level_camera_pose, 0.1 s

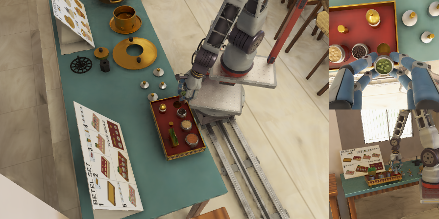R 124 990 715, -25 97 -6, -22 0 98, 22, tips 19 -19 146, 18 19 147, -18 16 146, -18 -16 146. Base. Camera 1105, 3 84 54, 100 -3 0
R531748429475597494478500598022t500500500i500500500m500500500r500500500 B500500500

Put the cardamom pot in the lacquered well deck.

R526750427475597494478501598007t499510497i501484495m501489495r501512496
